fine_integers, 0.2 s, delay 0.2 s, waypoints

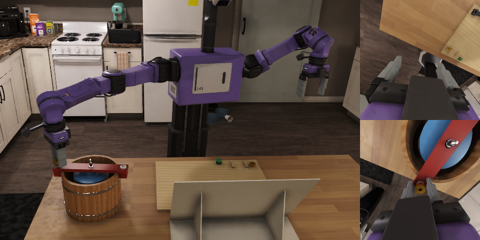R 461 -690 1062, -1 1 -100, 93 36 -1, 35. L 481 326 1219, 0 0 -100, 0 -100 0, 94. Base. Camera 1562 -665 1695, -85 32 -41, 34 94 3
46065,-68969,106203,-17706,-25710,-39,3526,48058,32631,121926,31400,-10,44,9400,0,0,0

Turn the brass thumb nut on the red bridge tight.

45514,-69623,106100,-2686,-31108,40,3526,48028,32619,121930,31414,7,8,9400,11,0,-6
